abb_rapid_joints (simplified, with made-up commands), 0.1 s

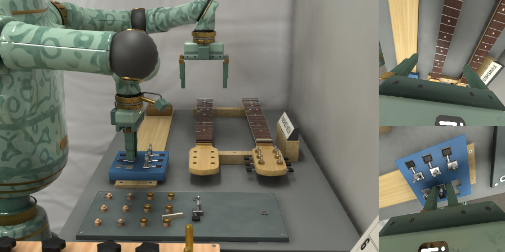R joints 95 12 -107 117 -126 89 -95, 322 -7 41, 0 0 -100, -8 -100 0, 22. L joints 88 47 -74 98 129 -125 3, 502 252 163, 0 -1 -100, 100 0 0, 110. Torso joints 340. Base. Camera 502 -1183 469, -3 96 -29, 100 3 -1
T_ROB_R: MoveAbsJ [95.0,12.2,-107.5,117.2,-126.2,89.4,-95.3], v10, fine, tool0;
T_ROB_R: g_MoveTo 21.8;
T_ROB_L: MoveAbsJ [88.2,47.0,-73.7,97.9,129.2,-124.8,3.1], v10, fine, tool0;
T_ROB_L: g_MoveTo 110.0;
Set_torso [340.0];
Set_base [0.0,0.0,0.0];

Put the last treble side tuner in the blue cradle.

T_ROB_R: MoveAbsJ [96.9,12.6,-105.9,118.3,-124.3,90.6,-95.7], v80, fine, tool0;
T_ROB_L: MoveAbsJ [88.2,47.0,-73.7,98.0,129.2,-124.8,3.2], v10, fine, tool0;
Set_base [0.0,-0.1,0.0];
